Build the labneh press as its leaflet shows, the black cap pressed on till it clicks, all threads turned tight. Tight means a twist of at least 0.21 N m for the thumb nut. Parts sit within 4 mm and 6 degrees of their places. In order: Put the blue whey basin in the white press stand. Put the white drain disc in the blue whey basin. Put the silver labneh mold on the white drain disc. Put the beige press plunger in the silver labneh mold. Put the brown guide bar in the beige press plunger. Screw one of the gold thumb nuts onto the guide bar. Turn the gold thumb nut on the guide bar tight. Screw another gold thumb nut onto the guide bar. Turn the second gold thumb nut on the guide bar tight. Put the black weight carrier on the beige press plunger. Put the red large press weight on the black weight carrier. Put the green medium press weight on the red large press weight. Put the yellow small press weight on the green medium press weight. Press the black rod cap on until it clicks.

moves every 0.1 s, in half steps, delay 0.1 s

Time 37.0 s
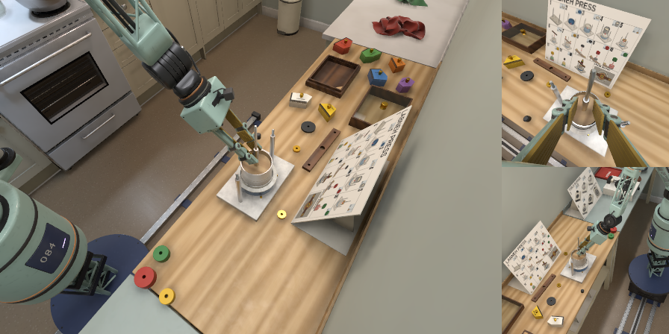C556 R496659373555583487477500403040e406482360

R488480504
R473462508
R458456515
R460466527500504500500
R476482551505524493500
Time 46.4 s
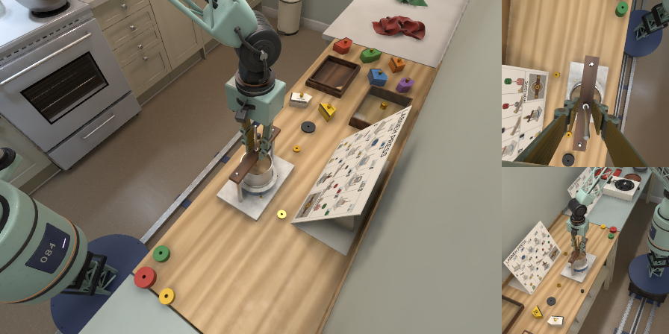C556 R500656372500600500417500555033e420489346

hold
hold
hold
hold
R500478500
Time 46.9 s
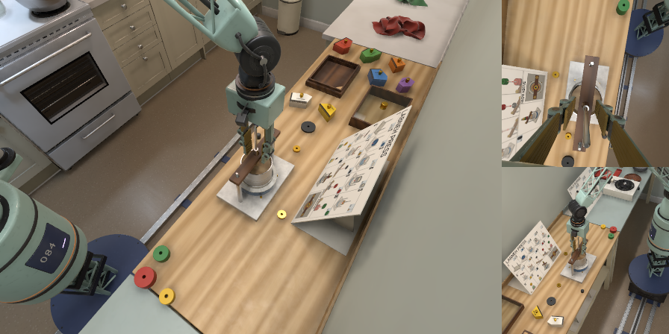C556 R500657372500600500417500555051e421489346

R498456498
R492444487
R490450473500494500500
R497458454500480500500
R509472440500468502494
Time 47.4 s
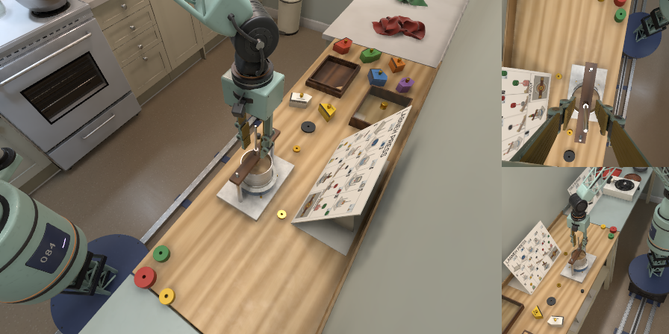C556 R498646368501600500415501552051e413482341

R536498435500460502500
R560524444498454502500
R569548452498452500500
R566562457498452498500
R556572461498450498500
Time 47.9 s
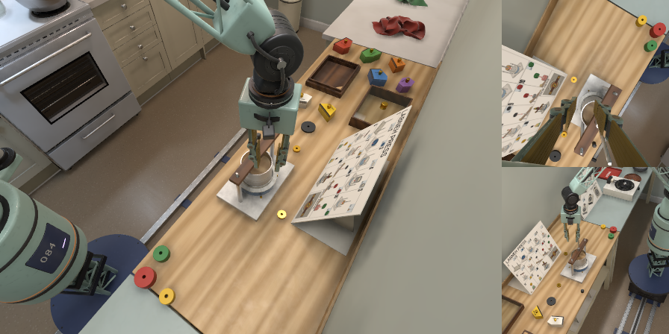C556 R511650353499600501401499513045e426491334

R547582464500450498500
R533588466499452496500
R521592466499452494500
R509592470499458494500
R500588474499466496500
